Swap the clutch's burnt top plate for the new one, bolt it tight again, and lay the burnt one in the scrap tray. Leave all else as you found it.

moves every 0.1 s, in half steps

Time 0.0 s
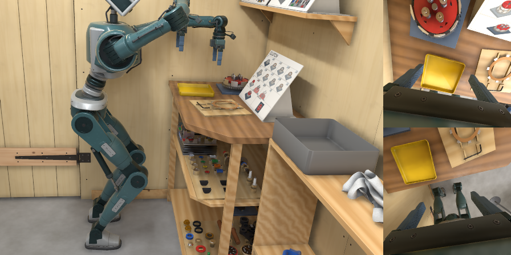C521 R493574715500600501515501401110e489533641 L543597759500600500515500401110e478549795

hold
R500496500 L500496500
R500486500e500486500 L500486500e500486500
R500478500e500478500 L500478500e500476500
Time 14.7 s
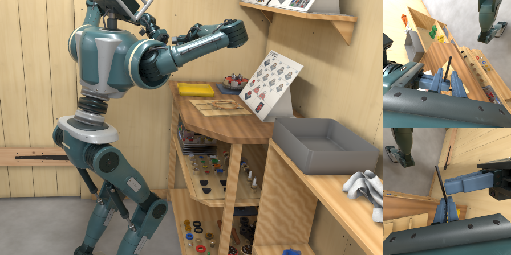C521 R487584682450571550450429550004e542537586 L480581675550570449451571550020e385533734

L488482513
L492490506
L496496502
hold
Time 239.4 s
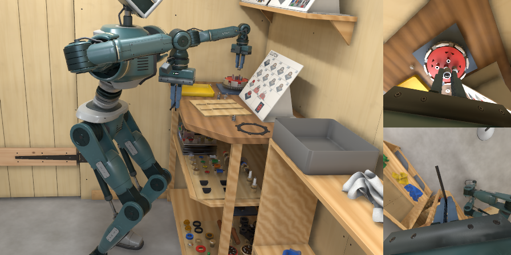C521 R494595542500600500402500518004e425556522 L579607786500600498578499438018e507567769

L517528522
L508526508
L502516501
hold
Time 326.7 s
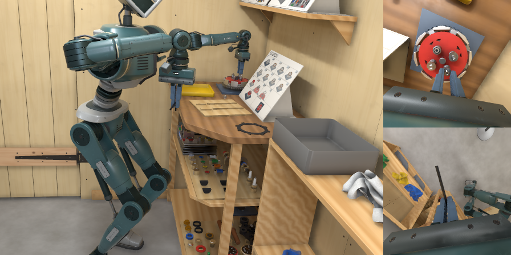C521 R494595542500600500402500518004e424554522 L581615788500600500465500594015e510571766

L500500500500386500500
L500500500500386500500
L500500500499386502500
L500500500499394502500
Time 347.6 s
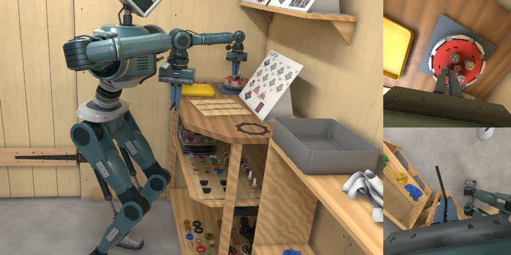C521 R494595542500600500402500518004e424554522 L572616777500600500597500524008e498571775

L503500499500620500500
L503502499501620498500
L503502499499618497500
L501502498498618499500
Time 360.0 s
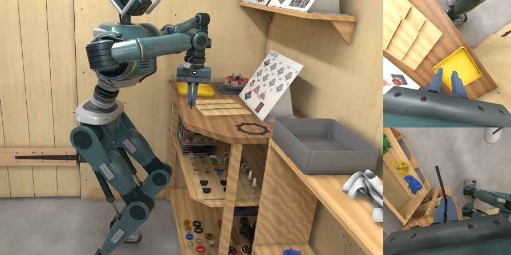C521 R510595551500600500400500502004e441553520 L516593732500600500427500569022e473567783

B497493556
B496492562
B496492567
B496492571
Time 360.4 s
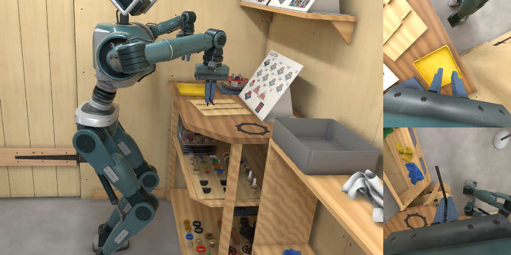C521 R525595565500600500401500483004e463553522 L498593744500600500416500554022e447567786

B496491574
B496491578
B496490581
B496490583
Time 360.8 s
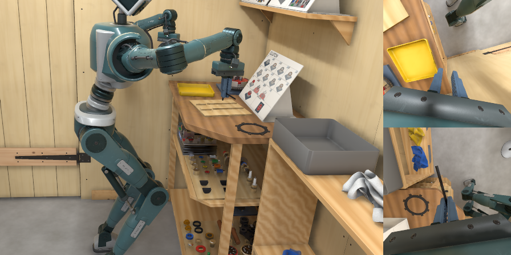C521 R541595586500600500408500461004e490553529 L473593754500600500406500533022e414567783

B495490585
B495490586
B495490586
B496490585
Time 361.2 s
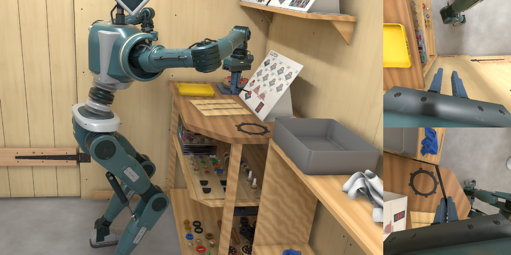C521 R552595613500600500421500439004e517553545 L444593758500600500400500508022e380567771

B496490585
B495490583
B495490581
B496490578
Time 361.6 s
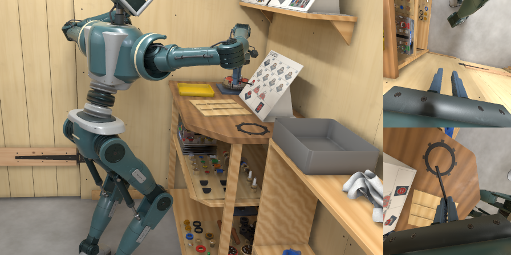C521 R556595640500600500438500421004e539553566 L416593754500600500401500483022e350567751

B496491575
B496492571
B496492566
B497492561
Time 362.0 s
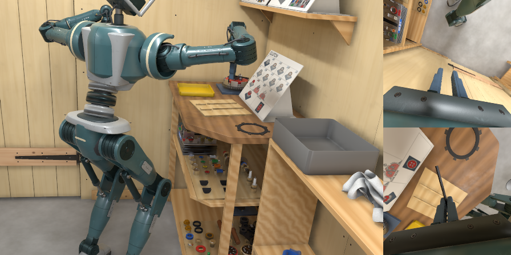C521 R554595664500600500456500410004e553553588 L393593746500600500407500463022e329567729

B497493556
B497494551
B497495544
B498496537
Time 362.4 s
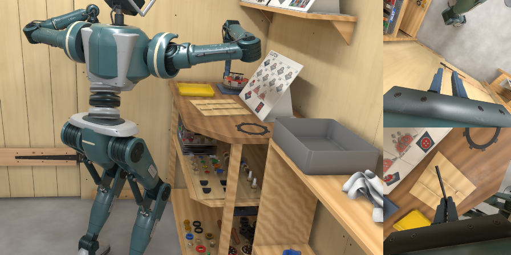C521 R550595679500600500469500405004e561553605 L379593738500600500413500450022e317567710

B498497531
B499497525
B499498517
B499499510
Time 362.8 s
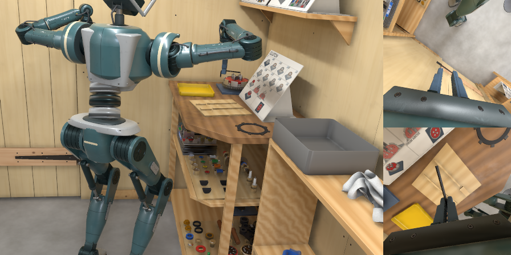C521 R548595686500600500476500403004e563553615 L373593733500600500417500445022e313567701

B502500505
B511503510
B525508521
B538513533
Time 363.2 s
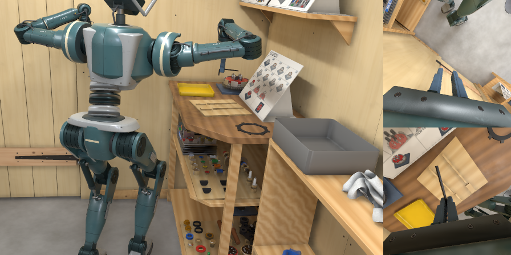C521 R546595698500600500480501402004e564553624 L369593737500600500419500441022e311567701

B549516542
B555518548
B556519549
B553518546
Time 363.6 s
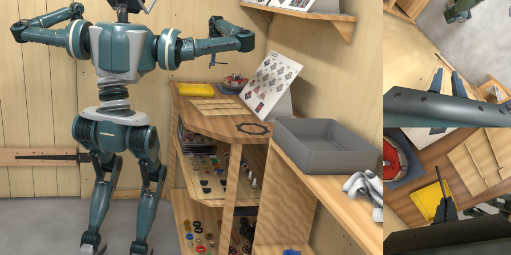C521 R536595739500600500494500400004e564553666 L355593753500600500428500430022e303567708

B547516541
B536512532
B522507520
B508502508
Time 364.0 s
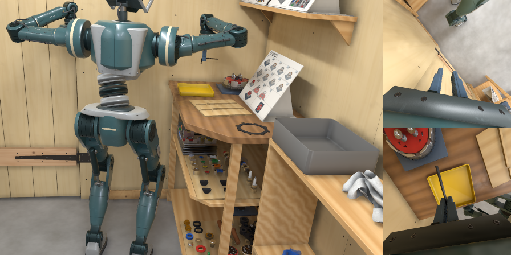C521 R527595762500600499502499400004e561553696 L346593761500600499434500425022e296567713

hold
hold
hold
hold
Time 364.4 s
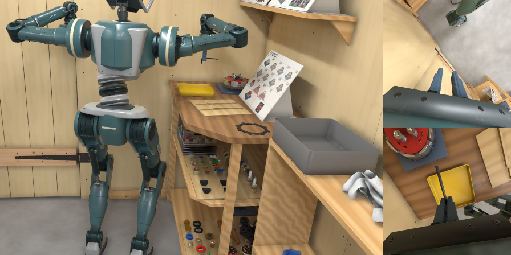C521 R527595761500600500502500400004e561553696 L346593760500600500434500425022e296567712

hold
R502500499
R511502504500498500500
R523504507500496500500
R541508512500494500500
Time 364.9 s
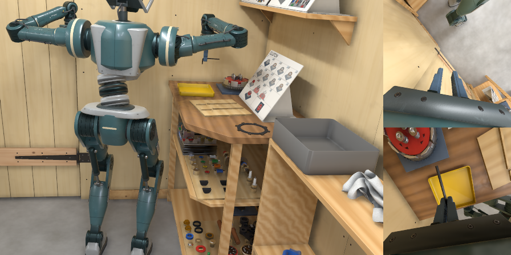C521 R529596762500600500504500400004e561553696 L346593760500600500434500425022e296567712

R554510517500494500500
R570514524500492500500
R582516527502488499500
R597518531502486499500
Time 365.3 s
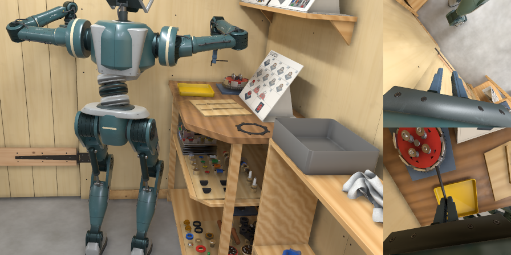C521 R544599766500600500510500401004e561555695 L346593760500600500434500425022e296567712

R604518532501486497500
R608518535501486497500e495490522
R606518536501486497500
R598516533502486499500
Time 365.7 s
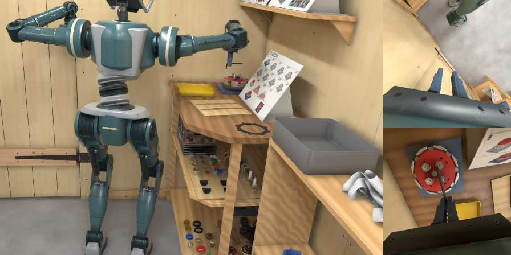C521 R566603773500600500520500402004e560554699 L346593760500600500434500425022e296567712

R587516529502488499500
R572512525501490497500
R557508520501492497500
R541506514501494497500
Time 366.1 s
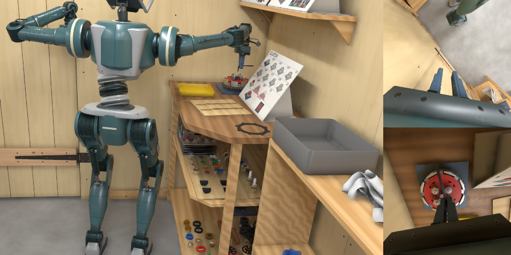C521 R582606778500600500528500404004e558554707 L346593760500600500434500425022e296567712

R526504510
R513502505500498500500
R503500503500498500500
hold
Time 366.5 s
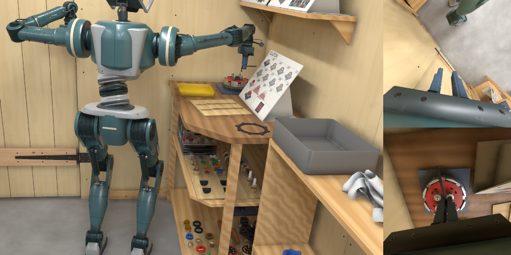C521 R586606779500600500530500404004e557554710 L346593760500600500434500425022e296567712

hold
R503510497
R503520492
R503522492
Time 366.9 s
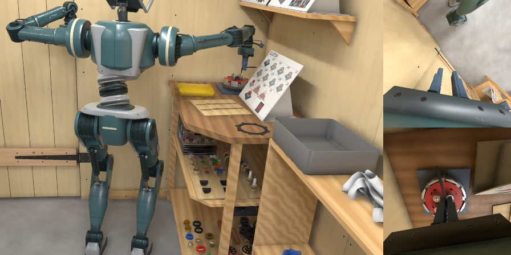C521 R586608778500600500530500405004e558555709 L346593760500600500434500425022e296567712

R502516495
R501514497
R500512500
hold
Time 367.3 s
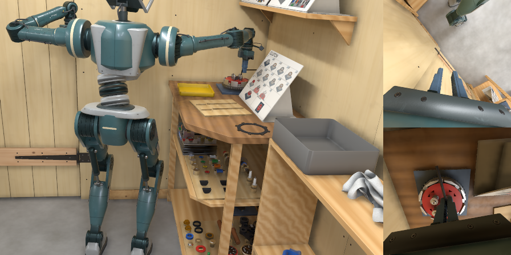C521 R586612777500600500530500404004e558556708 L346593760500600500434500425022e296567712

hold
R501502497500526500500
R501502493500556500500
R500502491501582502500
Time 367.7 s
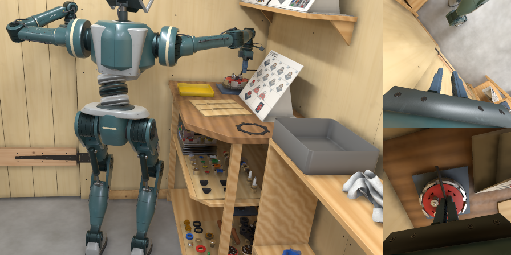C521 R586612777500600500511500401004e558556708 L346593760500600500434500425022e296567712

R500502489501596502500e503496488
R497502488500602500500e503496483
R493502490500604500500e504498485
R491502491500604500500e504498489
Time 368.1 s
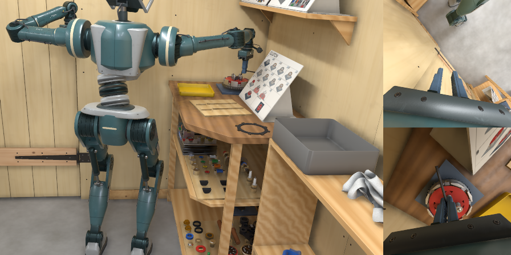C521 R586612774500600500442500418004e559556705 L346593760500600500434500425022e296567712

R490502493501604502500
R489502496501604502500
R488502497501604502500
R488502499502604499500
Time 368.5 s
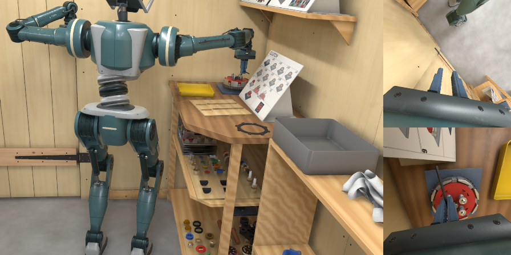C521 R584612773500600500402500481004e560556702 L346593760500600500434500425022e296567712

R487502501502604499500
R489502505501606502500e498494501
R490502507501606502500e497492503
R491502509503604501500e499494503
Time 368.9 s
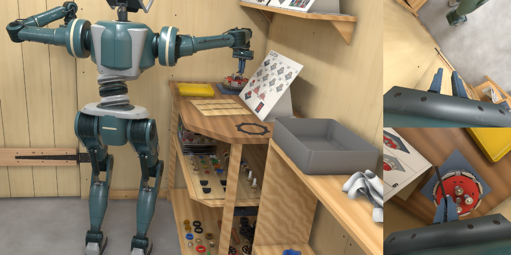C521 R581612773500600499416500554004e560555702 L346593760500600500434500425022e296567712

R493502510502604499500
R494502511502606499500
R497502512502606499500
R499500512503606501500
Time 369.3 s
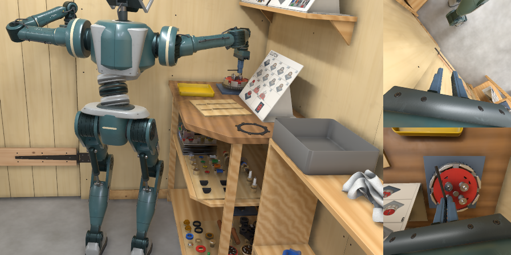C521 R580612775500600500467500594004e559555704 L346593760500600500434500425022e296567712

R501500513501602502500
R502500510500586500500
R503500507500566500500
R502500504502538499500
